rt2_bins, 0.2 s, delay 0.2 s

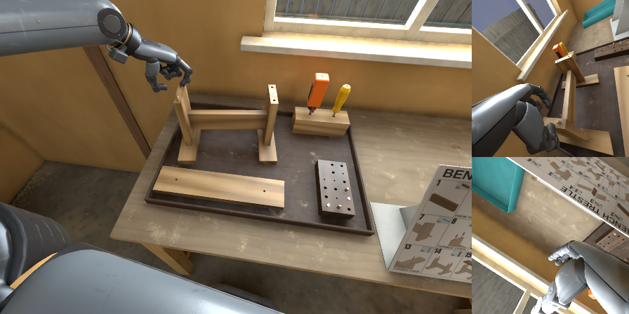R 615 -427 1239, 100 3 1, 1 0 -100, 90, tips 17 -7 124, 28 99 125, 6 100 124, -17 101 121. L 547 330 1105, 1 1 -100, -80 60 0, 15, tips 17 -29 108, 27 -78 112, 6 -44 75, -13 -40 67. Base. Camera 120 21 1460, 57 17 -80, 29 -96 0

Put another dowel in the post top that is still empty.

0 128 128 128 128 128 128 15 128 128 128 128 128 128 128 128 128 128 128 128 125 89 114 128 128 128 228 128 128 128 128 130 128 128 128 128 128 128 128 128 128 128
